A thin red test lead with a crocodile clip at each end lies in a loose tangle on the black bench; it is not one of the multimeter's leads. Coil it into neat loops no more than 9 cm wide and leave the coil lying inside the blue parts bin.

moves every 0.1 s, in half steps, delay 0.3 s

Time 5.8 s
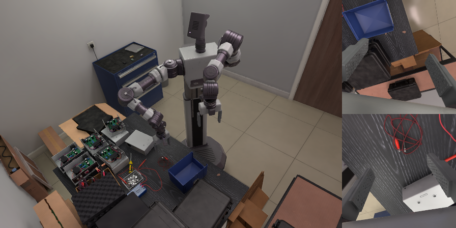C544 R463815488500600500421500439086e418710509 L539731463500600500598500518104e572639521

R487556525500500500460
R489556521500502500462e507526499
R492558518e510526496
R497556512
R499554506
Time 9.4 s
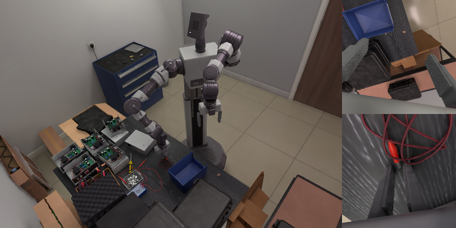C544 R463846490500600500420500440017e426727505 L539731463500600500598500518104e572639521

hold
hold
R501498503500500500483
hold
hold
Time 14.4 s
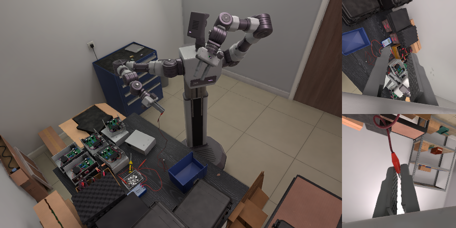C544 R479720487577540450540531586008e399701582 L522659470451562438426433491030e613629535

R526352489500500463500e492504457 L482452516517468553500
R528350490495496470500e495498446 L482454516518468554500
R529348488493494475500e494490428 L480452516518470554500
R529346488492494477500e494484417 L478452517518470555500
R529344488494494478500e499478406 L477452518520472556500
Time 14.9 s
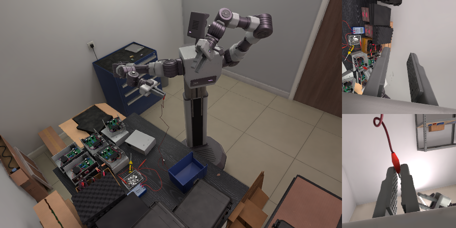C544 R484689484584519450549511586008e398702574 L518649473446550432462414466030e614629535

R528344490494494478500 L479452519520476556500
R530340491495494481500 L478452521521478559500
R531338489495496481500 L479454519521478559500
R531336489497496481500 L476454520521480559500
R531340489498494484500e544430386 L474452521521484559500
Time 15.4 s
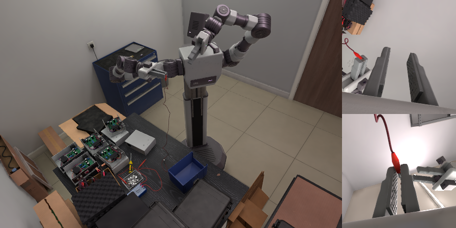C544 R490653481589502454546506589008e399696551 L512638476442535427513415448030e612629535

R527352492499494487500e549422406 L473452523521486559500
R527370494498496488500e547426431 L475454524521486559500
R519400497499498491500 L475452524522488561500
R513430501 L475454524522490561500
R506462502500500496500 L475458522520494556500
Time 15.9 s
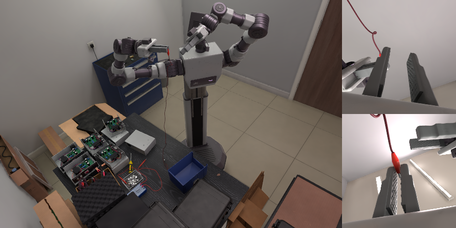C544 R496616478590491458542501591008e409679526 L505627480439519423557443440030e607628534

R504484502 L479464519516496548500e480496500
L483472514513498536500
L491480511509498525500
L499488508
L502494505502500505500
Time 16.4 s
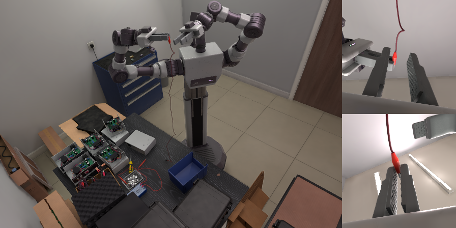C544 R497607477590488459541500591008e413673522 L499618484438505422577482438030e602626534

hold
hold
hold
hold
L502498505
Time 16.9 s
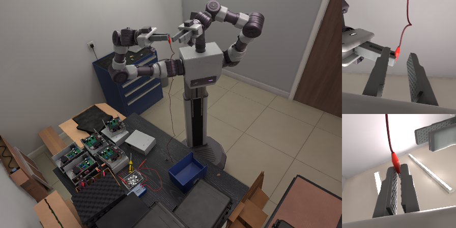C544 R498607477590488459541500591008e413673522 L499616485438503422578489438030e602626534

L505498509
hold
hold
hold
hold
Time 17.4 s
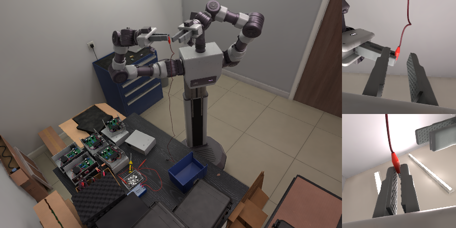C544 R497607477590488459541500591008e413673522 L499616485438503422578488438030e602626535

hold
hold
R502498505
hold
hold
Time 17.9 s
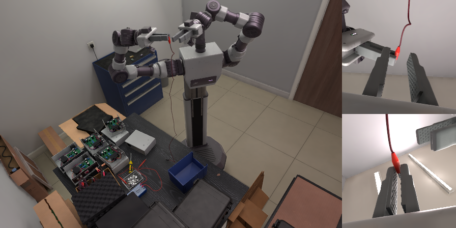C544 R498607477590488459541500591008e413673522 L499616485438503422578488438030e602626535

L498496499
L491496490
L481494479
L474494469
L471494466
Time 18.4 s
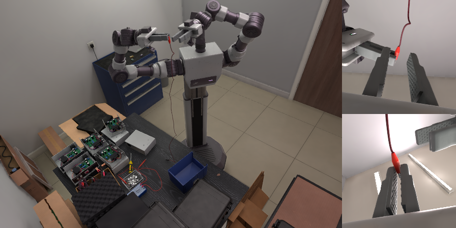C544 R498607478590488459541500591008e413673522 L498616485438503422578488438030e601626534

L473494467497500501486
L481494474
L487496484
L495496496
L499496502500500500500
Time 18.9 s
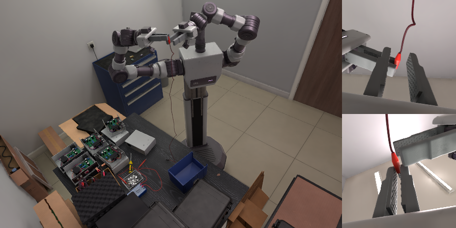C544 R497607477590488459542500591008e413673522 L491615476438503422578488438022e595628531

hold
hold
hold
L503500503500500500484
hold
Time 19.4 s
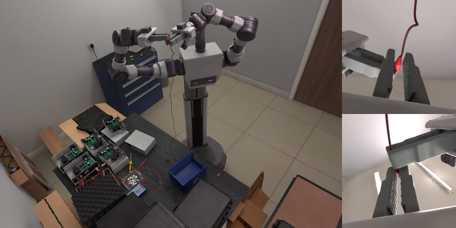C544 R498607478590488459541500591008e413673522 L490615475438503422578488438016e593629530

hold
hold
hold
hold
hold
hold
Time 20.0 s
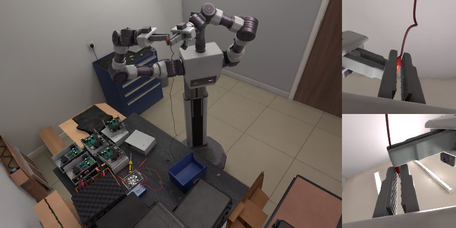C544 R498607478590488459541500591008e413673522 L490615475438503421578488438008e593629530

hold
hold
R503498503499500502511
hold
hold
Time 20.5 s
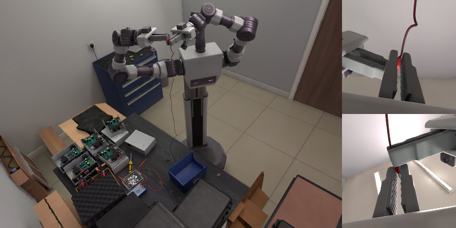C544 R497607478590488459541500591008e413673522 L490615475438503421578488438007e593629530

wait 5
R505498504
hold
hold
R521498496
R538494488
R549494482
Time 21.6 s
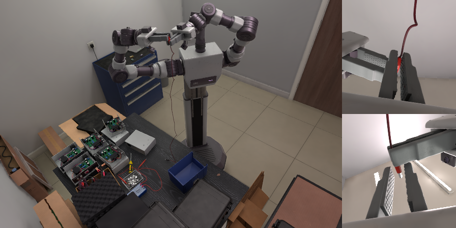C544 R498607477590488459541500591019e413673522 L490615475438503422578488438007e593629530

R548492484
R532494492
hold
hold
hold
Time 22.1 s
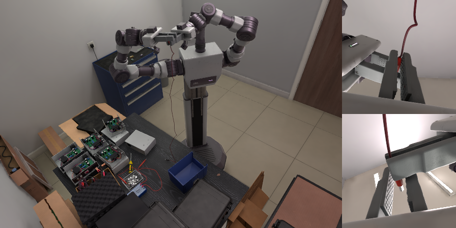C544 R506606474590488459541500591019e418670517 L491615475438503422578488438007e593629530

R502498505
R506498502500500500481
hold
hold
hold
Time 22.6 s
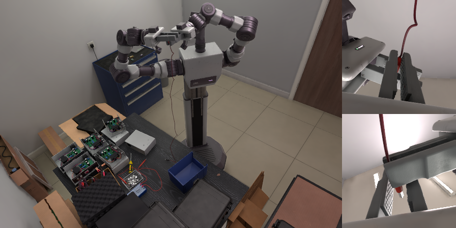C544 R506606474590488459541500591019e418670517 L490615475438503422578488438007e593629530

hold
hold
hold
hold
hold
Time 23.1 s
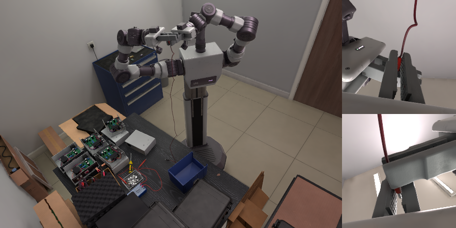C544 R507606473590488459541500591009e418670517 L490615475438503422578488438007e593629530

hold
hold
hold
hold
L502498505500500500518
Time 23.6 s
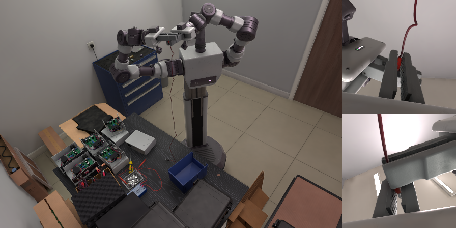C544 R507606473590488459542500591008e418670517 L490615475438503422578488438007e593629530

hold
L503498503499500502525
R502498505 L501502503499502502500
R499498506 L500504500500502500525
R499498508 L498510495498504499500
R496496509500498500500 L493516491497506501522
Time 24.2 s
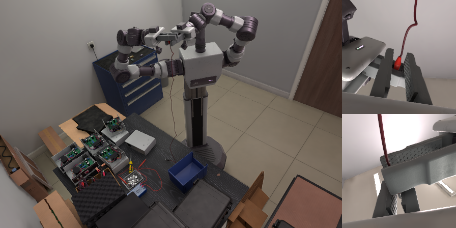C544 R506606473590488459542500591008e418670517 L490615475438503422577488438029e593629530

R493496510 L488522486497508501500
R492494509 L486528481497510501525
R491494511498498499500 L484530480497510501500
R492492514499496497500 L484530480496512500500e508534466
R497482518499494497500 L485524485493514497500
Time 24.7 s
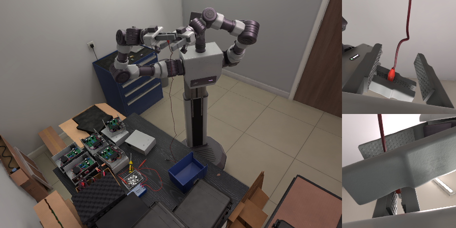C544 R505606475591488460541500591008e417670518 L488619471434502425574487434066e594633524

R503470523499490497500 L485522489490518493500
R511460531499486497500 L482520490487524490500
R514460539501484498500 L478518486484526487500
R518466545501482498500 L472512479478530484500
R517476551503482499500 L465506481473530482500
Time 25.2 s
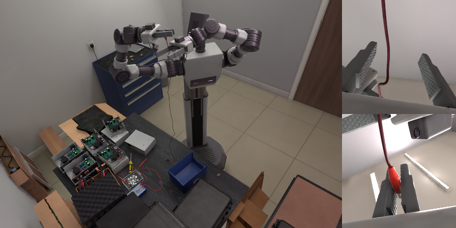C544 R504601478593486466535500594008e418668517 L483626467425500434564480426074e598641517

R517488557502480501500e503494499 L462498482465532481500
R517498562503480503500 L461492484457530478500
R516512564504482506500 L461482484451528477500
R519526562505484509500 L462474488445526476500
R516542555507484514500 L465464490441524479500
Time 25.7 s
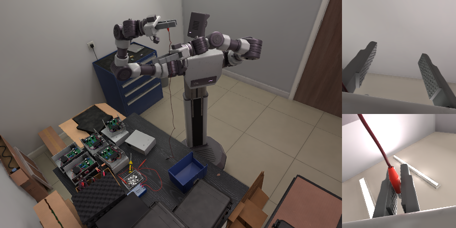C544 R507596490597487480520498598008e420665517 L474627461411500455540453421074e595648511

R511554546507486520500 L472460495441520479500
R505564535509490525500 L483458499441512481500
R499568528508494527500 L495456507442506484500
R496572520508498527500 L504456510444502485500e476472527
R493574510506500527500 L513454510445498485500
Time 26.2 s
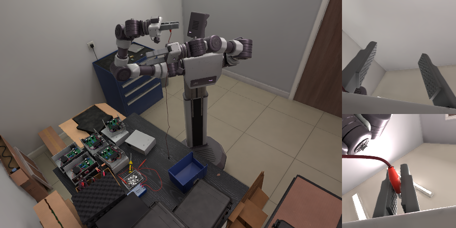C544 R510607501600500491509494599008e419667518 L466620458404501472515416447074e583646513

R490572498506504527500 L515456511448492484500
R485570489503508528500 L518460510450486485500
R479568478503512528500 L519460510451480483500
R475566472503514528500e490484528 L523464512453474482500
R475560467503516529500e495472533 L525468513458470482500
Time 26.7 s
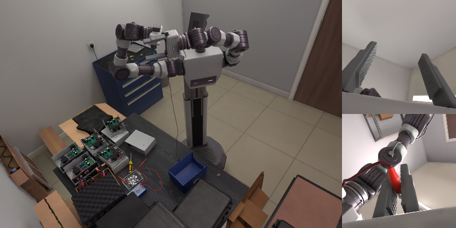C544 R506626501597524489513491599008e416667521 L468609459406500467502400494074e581638520

R474554465502518531500e501462533 L527474514463466480500
R472544458500522530500e510454528 L530478511467464480500
R471538451499524528500e511456524 L533482510473462482500
R472530444498526525500e511458526 L537488511480460485500
R470522442496526520500e509462530 L539492515486456487500
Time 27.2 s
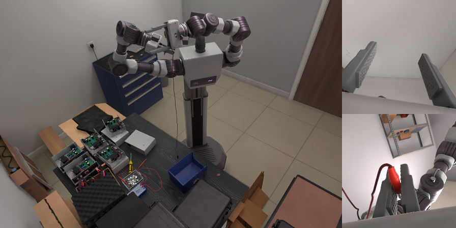C544 R500638493588543479526494596008e416661528 L473603462416500446485404522075e583626534

R472506443493526510500e501478529 L542494518491456490500
R475494446488526502500 L543498522496456494500e468482549
R477482447485528494500 L544498525502458501500e470492529
R480480446483526488500 L544504523508460508500e467500516
R484472445478522486500 L544508523513462516500e462502512
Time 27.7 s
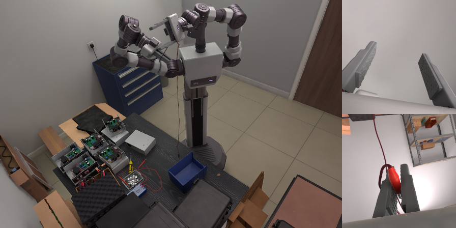C544 R493642479575553461545503589008e417653534 L481602464440499420469408525075e578618551

R483468447471516487500 L547506527516464524500e463504506
R481464453460508496500 L547508533519468532500e466506503
R480460455451502503500 L546510539521472542500
R480456455445500507500 L545514543524478556500
R481452457440498507500 L545520543527484570500e492496518
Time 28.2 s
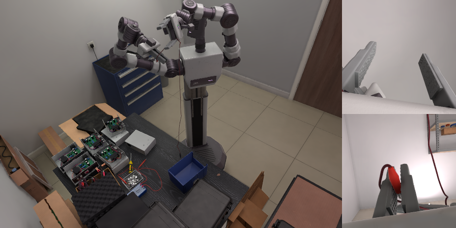C544 R491634468571537440556520580008e415657535 L489605468468496405480403511076e570619552

R493440471434494511500e483542488 L536530533529492586500e503496512
R506432485431494514500 L525540524527498601500e509494510
R514428493430492516500 L517548516526504611500e519496495
R521428502432490517500 L510552513528510614500e530498487
R529428508435488520500 L499552506529518606500e544504464
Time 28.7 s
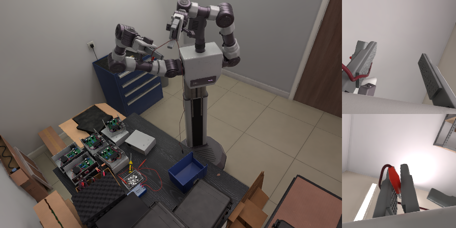C544 R488622460571511431550562561008e412664533 L497610475481499402542409493074e569618556

R539430515437488521500 L487550499528526592500e553514442
R549434523438486524500 L476546485525536574500e563532409
R552444531438484524500 L469540476522542555500e568548392
R547456537442482523500 L463530469517544536500
R536470544449482522500 L460518472513546521500
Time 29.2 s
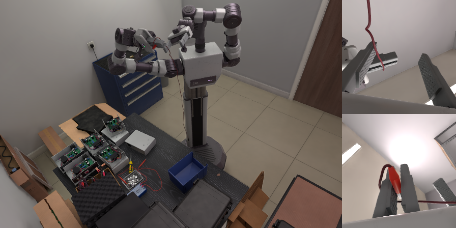C544 R494605462578487439532592522008e412665530 L495622475465500406590471467074e580620546

R526482546465482516500 L460508481504542506500
R520488545483482508500 L467500490498536499500
R513494531495486502500 L480496500495522496500
hold
hold
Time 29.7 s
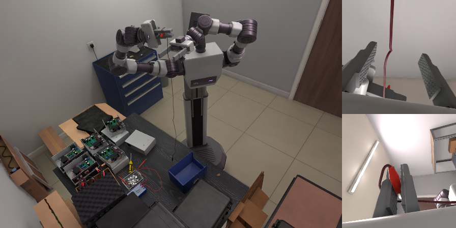C544 R503599470588481456517598492008e414664528 L487627468436500423576490436074e594632525

hold
L504498502
hold
hold
hold
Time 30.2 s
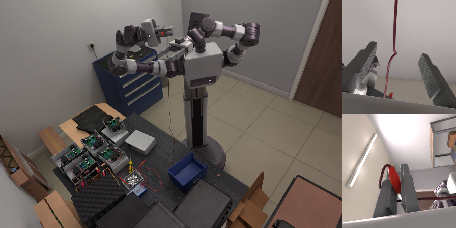C544 R503599472589481459517598492008e414665528 L485627468433500426573488433074e595634524

hold
hold
hold
R506494511500498500513 L497500501498504499500
R507490518501496498500 L494502498496508498500
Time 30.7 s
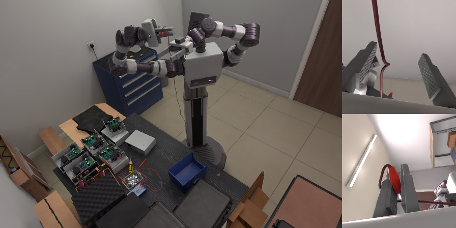C544 R503599472589481459517598492008e414664528 L485627468433500426573488433074e596634524

R509480525499492497500 L491506492493514495500
R507476529498490495500 L487510490491518492500
R508472536498486495500 L479512489488522488500
R510474543499484493500 L473510486484526487500e505532474
R511480550500482496500 L467504486477530484500e498530473
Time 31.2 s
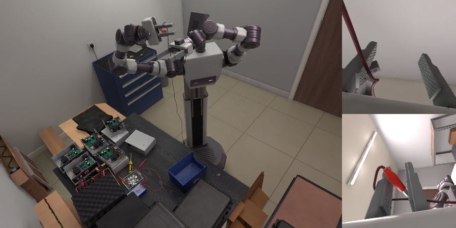C544 R504596475591479463520598492021e414664527 L483628466427500432567483428074e597638520

R511490555500482496500 L467496486471532481500
R512500559501480498500 L466488488465532481500
R512512559503480499500 L466482488459530478500
R510524559504482502500 L465474490451528477500
R508534558505484504500 L466468492445526476500
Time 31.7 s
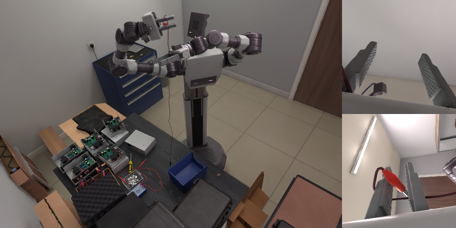C544 R506592486594475477524597495021e414665527 L475629462413500451545460420074e597644515

R508546553506486511500 L469462496441524479500
R509556545508486521500 L475458498441518481500
R507564535508490527500e491504516 L487456501442512482500
R503570528508492532500e492500518 L498456506442508484500
R501570518507498534500 L507456509444502485500
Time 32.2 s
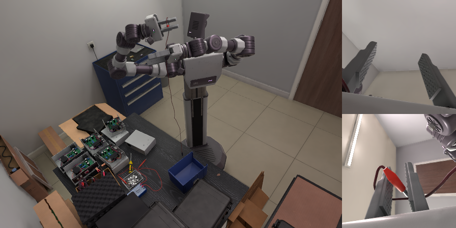C544 R508602498598482488518598503021e411670529 L467622459405500470519422440074e586644514

R498568510506500531500 L509460510445496485500
R494564499506504531500 L511460509448490484500e486466533
R487564490505506530500 L514464508451486483500e492462540
R484560482504510532500 L517466512451480481500
R481558474502514531500 L519470510453476482500
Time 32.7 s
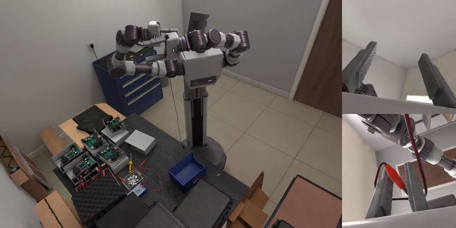C544 R507619501599508490493599510021e409670532 L467612460404500470506402482074e582638520

R481552468502516531500 L523474512458472482500
R478548460501518533500 L525478513462468482500
R476542455501520533500 L529482513468462482500
R475534450500522530500 L529486513475460483500
R474526448498524525500 L533490514481458483500
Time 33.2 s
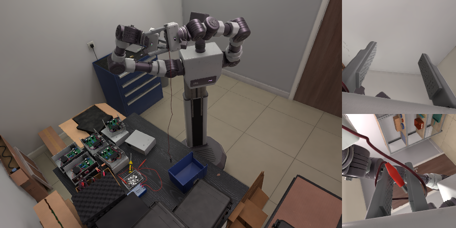C544 R501633492591535479467593515021e411663535 L471605462414500449488403521074e583627533

R473516445497526523500 L537494516485458485500e474470567
R477506451495526513500 L539496515491456492500e474480552
R484496456491526505500 L540498513497456497500e468490534
R488490462486526498500 L538500512503456503500e462498523
R487484464485526494500 L538504514507458509500e457502514
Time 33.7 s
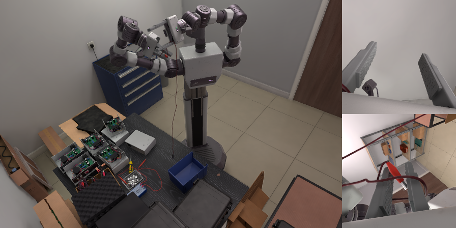C544 R495638481579549463455587520021e416653537 L479604464434500425470409527074e579618550

R488478467484524491500 L536504518510460517500e455506509
R489472469484522487500e488524493 L537506520513464525500e454510502
R494468473481518483500e486530487 L536508522516468535500e456512496
R498464475480516481500e486536483 L534512521516472544500
R495456472479512478500e486538483 L536516524518476560500
